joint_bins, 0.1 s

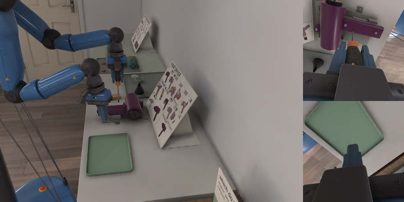R joints 33 -10 126 -1 -105 -70, 341 -391 186, 14 -11 -98, 58 -80 17, 0. L joints -42 41 61 0 -104 -69, 515 -169 228, -1 1 -100, -94 35 2, 30. Torso joints 843. Base. Camera -22 -1294 802, 48 73 -49, 84 -55 1

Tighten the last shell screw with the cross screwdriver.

128 128 128 128 128 128 0 128 125 134 128 126 169 0 128 128 128 128
